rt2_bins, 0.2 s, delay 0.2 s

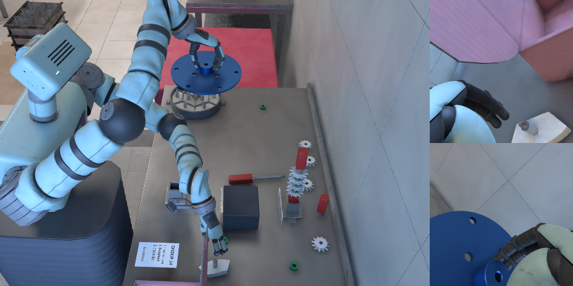R 481 110 502, 0 0 -100, 99 13 0, 28, tips 14 17 104, 18 58 106, 4 58 105. L 507 -167 96, -1 1 -100, -63 77 1, 36, tips 12 -15 104, 18 -63 105, 3 -64 105. Base. Camera 543 -784 1089, -3 72 -69, 100 5 0

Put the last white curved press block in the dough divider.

0 128 128 128 128 128 128 213 128 128 128 128 128 128 128 128 128 129 127 128 128 128 128 139 128 128 128 128 128 128 128 128 128 128 128 128
